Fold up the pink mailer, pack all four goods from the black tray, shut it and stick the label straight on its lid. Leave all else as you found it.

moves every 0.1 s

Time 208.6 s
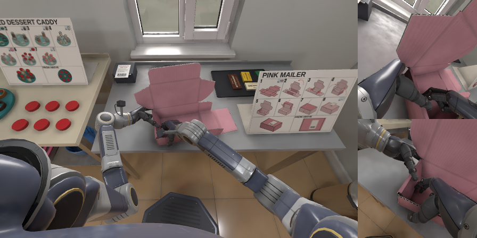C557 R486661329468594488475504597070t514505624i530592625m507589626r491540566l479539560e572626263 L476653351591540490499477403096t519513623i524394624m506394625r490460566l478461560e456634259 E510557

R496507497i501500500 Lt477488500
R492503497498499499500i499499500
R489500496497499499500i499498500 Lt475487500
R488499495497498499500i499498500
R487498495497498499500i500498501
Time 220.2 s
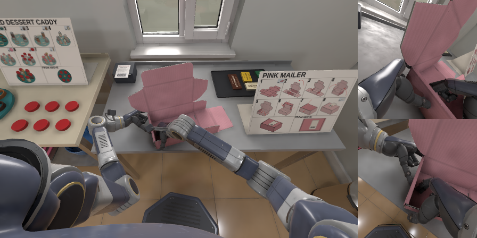C557 R479662325471592474477520595068t515505624i524588625m507588625r491540566l479539560e567622272 L469657346589542482483494402096t518511622i523399625m506394626r490460566l478461560e456633263 E510557

Lt501497501i500509503
Lt499497501
Lt502498501i500508502
Rt501502500 Lt501498501i500507501
Lt500498500i499503500
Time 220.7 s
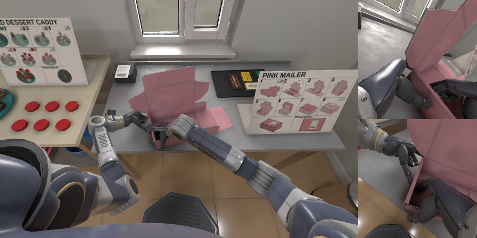C557 R479662324471592474477520595069t515505624i524588625m507588626r491540566l479539560e567622272 L469656346589542482483494402096t517511623i524404627m506394626r490460566l478461560e456633264 E510557

Rt500503500 L500499498499500500500t500498500i499500499
R502499499501498500500 L497495498493499501500t502498501i499497499
R503499499502497500500 L493490498488497502500t501498501i500495499
R504499499502497501500 L494489498486497503500i500493498
R504499498503497501500 L497490499485497503500t501502500i501494498
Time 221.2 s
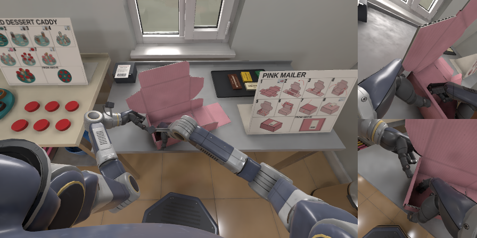C557 R480662324471593476473517595067t515507624i524588625m507588626r491540566l479539560e569623271 L466653346588541478487476404096t518508623i523400626m506394626r490460566l478461560e456633265 E510557

R504499498503497501500 L499491500486495502500t500504500i501494498
R503498498503497501500t500499500 L501492499489494501500t497503500
R504498498503497501500 L503494498492491500500t497501500
R504499498503497501500 L504496497495487500500t498500500i501497499
R504499498503497501500 L507498497499485500500
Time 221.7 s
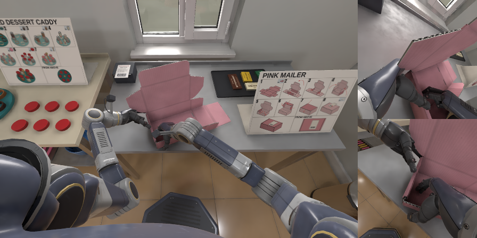C557 R482661324471593480467510594067t515506624i524588625m507588626r491540566l479539560e571624267 L467650346591539488505460409096t515512623i524395625m506394626r490460566l478461560e456633261 E510557

R503499498503497501500 L508500497503486500500
L506504497506492500500
L503508497507498501500
L501510497507500501500i500501500
L500511497507500501500
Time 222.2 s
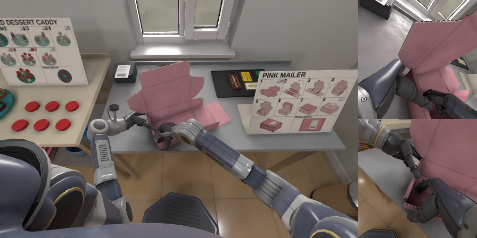C557 R482661324470594481465508593067t515506624i524588625m507588626r491540566l479539560e572625266 L469653346592540501514470406096t522514623i524396625m506394626r490460566l478461560e454634248 E510557

Rt500499500 L500512496507500501500t495499500
L500513496506500502500t489497501i500497499
L500511496
Lt479495502
Lt475494502
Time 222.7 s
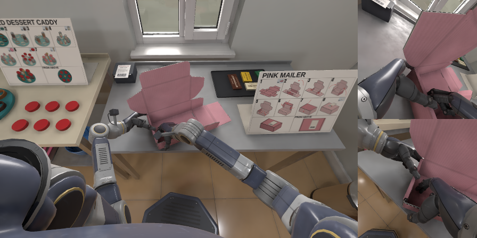C557 R482661324470594481465508593068t515505624i524588625m507588626r491540566l479539560e572625266 L468655345592540504515474404096t533516621i524396625m506394626r490460566l478461560e453634246 E510557

L502507497t472493502
Rt500501500 Lt470491502
Lt473491502
Lt471490502
Lt469490501
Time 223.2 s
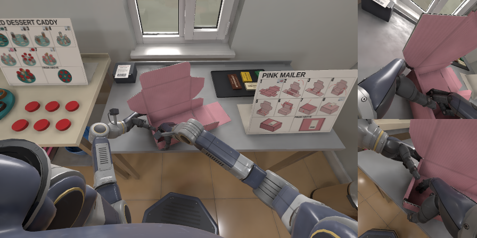C557 R482661324470594481465508593068t515506624i524588625m507588626r491540566l479539560e572625266 L469655346592540503515474405096t529516622i524396625m506394626r490460566l478461560e453634246 E510557

Lt467489500
Lt467488500
L501507497502500502500t467488500
L500500497499496501500
R500499500 L500493498495492500500t470488500
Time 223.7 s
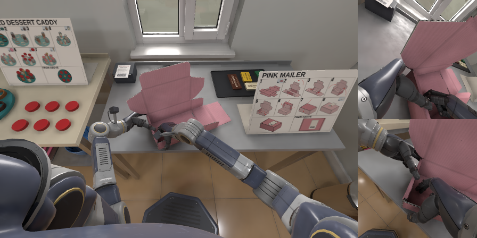C557 R482661324470594481465508593068t515506624i524588625m507588626r491540566l479539560e572625266 L469652346592539506520469407096t516513623i524396625m506394626r490460566l478461560e453634245 E510557

L498490501492491499500t472487499
R502496500500499500500 L492488502493494499500
R510486504501495500500 L479485497499500500500t486491499
R517476507501492500500 L467484491505505501500t497496500
R519471507501493500500e516489512 L463487484510508502500t503500501
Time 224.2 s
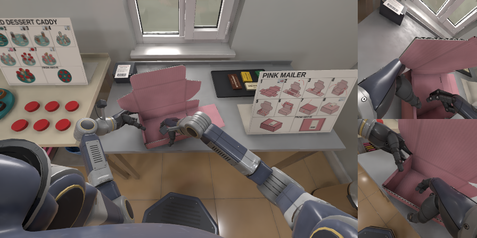C557 R488654326472594480458507591068t515506624i524588625m507588626r491540566l479539560e575623268 L458645343592539507522465409093t495503622i524396625m506394626r490460566l478461560e454634248 E510557

R518469506501496500500e515488512 L464491479511508503500t507503501
R517468505500498500500 L468492474508508502500t509506501
R517470506500498500500 L477491471505507502500t515498502i500505501m500505500
R520479510503496501500 L498490474504506507500t513490502i500512501m500512500
R524487515506493501500 L518489477505505513500t509490501i500510500
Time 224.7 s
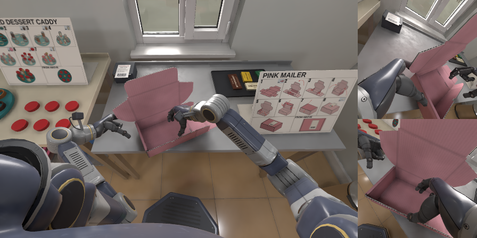C557 R498639331473594481452503588068t515506624i524588625m507588626r491540566l479539560e582618272 L449641329588548501512479403082t512501625i524405627m506402626r490460566l478461560e456634250 E510557

R526491517508491500500 L527487478506504516500t504493500i500497499m501511500
R527491517508491500500 L527487479506504516500i500489498m501511499e489493454
R526492516507491501500 L527488481506504515500t500498498i500491499m500512500e487490458
R525492516508491501500 L527490484506503515500t500491500m500497500
R523494514507491499500 L527494490503501515500t500489500
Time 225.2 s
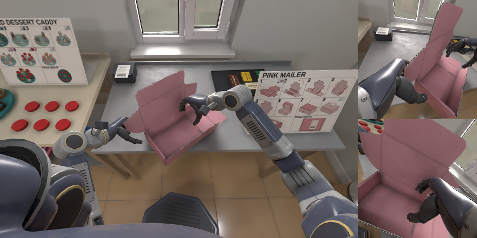C557 R512635342474596491437491577068t515506624i524588625m507588626r491540566l479539560e589615271 L463636320569573502511493401072t515491625i524396625m506412626r490460566l478461560e450629226 E510557

R520496512506490499500 L527497495500499516500t500489500
R519497511506490499500 L526499499500498517500t500491500
R519497510506490499500 L527500501500498517500t500491500
R519496510506489498500 L527500502500497517500t500499500i500503501m500504500
R519496510506489498500e508491504 L526500502500497517500t501487497i500511503m500511499r500500498l501500498
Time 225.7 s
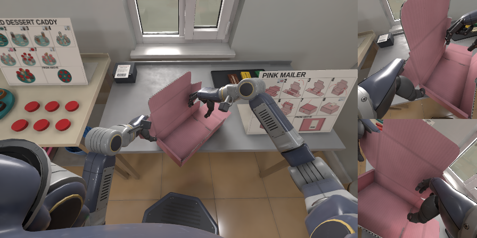C557 R523633349478598497423484562068t515506624i524588625m507588626r491540566l479539560e593611272 L477636320542591504516496401060t515479625i524398626m506410625r490460566l478461560e443629226 E510557

R519497509507490499500e508492503 L526500503500497517500t502474492i499519503m499519497r500500497l501500497
R519498509506490499500 L527501503500497517500t503466487i499522501m499520496r500500497
R519497510506490499500 L527501502500497517500t499511502i500493497m500501501r500500502l500500502
R519496510506490499500 L527501503500497518500t498522506i501493497m501501502
R519496510506490498500 L527501503500498518500i501500498m501501503
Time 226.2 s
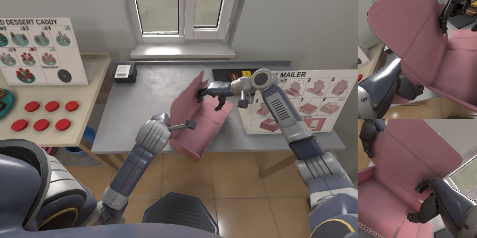C557 R534631355480598505412480543068t515506624i524588625m507588626r491540566l479539560e596606275 L491636322511599505522503403042t515474623i523408626m506425625r490460566l479461560e447634246 E510557

R517497509506490498500 L524502502500498516500i500509500m500504501
R510498505 L514502501500499510500i500511500m500504500
Li500511500
R499499499500500500500 Lt500501501i500511500
L498502499t500494499i500502499m500503499l500500499
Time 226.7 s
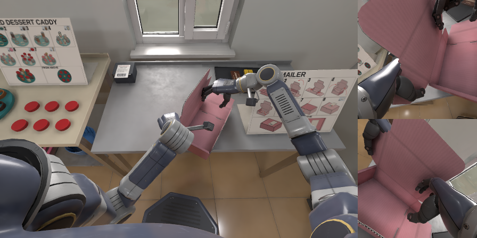C557 R538631357480598508409479536067t515506624i524588625m506587626r491540566l479539560e597604276 L496636323499600506523506403036t515479625i524426626m507430625r490460566l479461560e453634255 E510557

R499500499 Lt501479495i499506499m499510497r500500497l500500498
Rm500501499 Lt503468488i499511497m499515494l500500497
Lt502476491i499509498m499510496r500500497l501500497
R498499499 Lt498512503i501500501m501491503r500500502l500500502
Rm500501500 Lt496523506i501497502m501487505r500500502l500500502
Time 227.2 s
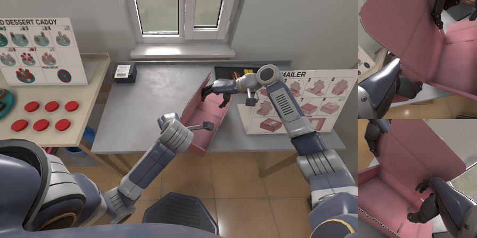C557 R537631357480598508409479536068t515506624i524588625m506588625r491540566l479539560e597605276 L496637323499600505523505403017t517466622i523431625m506437623r490460564l479461558e453634255 E510557

Lt496524506i501497502
Lt498515502r500500501l500500501
Lt499508501
Lt500503500
Rt506503501i500504500m500501501 Lt500499500
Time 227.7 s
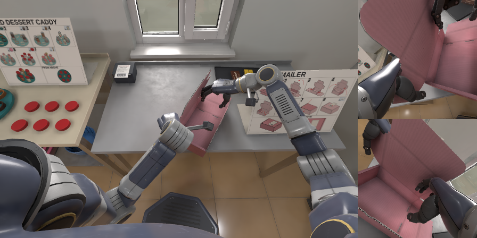C557 R537631357480598508409479536068t515506624i524588625m506589625r491540566l479539560e597605276 L495637323499600505523505403041t514486625i524429626m506430625r490460566l479461560e453634255 E510557

Rt533521499i501519496m500512501r500497507l500500501 Lt501496500i500501500
Rt553546485i502540485m499531499r498509535l499501518 Lt501495499
Rt547567466i502541480m498552485r492553553l491524541 Lt501494499
Rt513574454i501529481m498545481r493597528l482567534 Lt501495499
Rt489555463r494592494l481579505 Lt500496500
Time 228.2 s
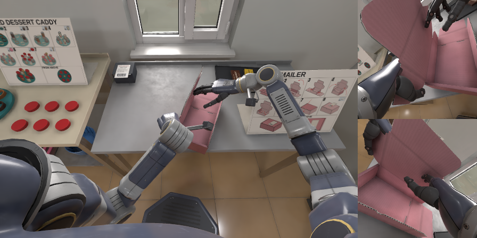C557 R538631357481598508409479536039t573585586i526636605m505642613r483613619l466584605e597605276 L495637323499600505523505403033t515479624i524430626m506430625r490460566l479461560e453634255 E510557

Rt483529481i501508492r499544485l487551488 Lt500496500
Rt489509496i501504496m500504496r500511492l496517489
Rt494497506i502494506m500483509r501489508l498503498 Li500500499
Rt492488514i502483514m500427510r503446516l503476513
Rt485482516i502478517m501399474r506407489l514434504
